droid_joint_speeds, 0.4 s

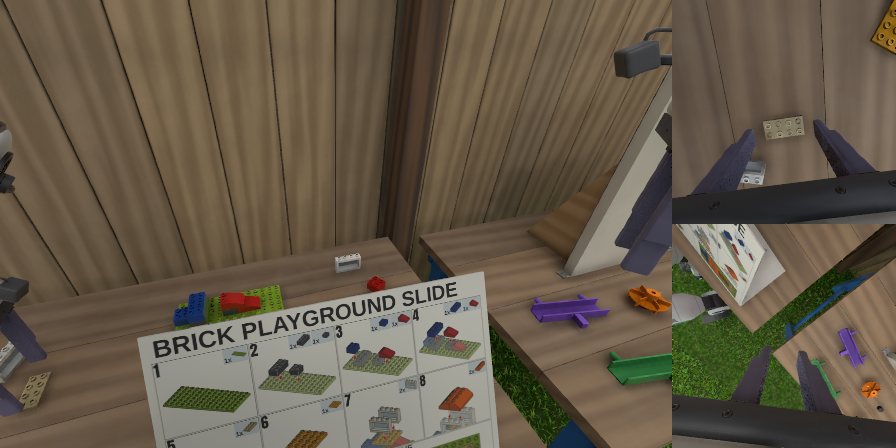R joints 127 48 -110 85 -66 101 -31, 481 -304 323, 0 0 -100, 91 -41 0, 38. L joints 109 13 128 84 61 53 -145, 395 561 41, 0 -1 -100, -90 -43 0, 85. Torso joints 284. Base. Camera 158 10 552, 83 9 -56, 11 -99 0

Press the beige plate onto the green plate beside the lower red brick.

[0.00, 0.00, 0.00, 0.00, 0.00, 0.00, 0.00, 0.70, -0.02, 0.02, 0.01, -0.01, 0.01, -0.01, -0.01, 0.33, 0.000, 0.000, 0.000, 0.000]
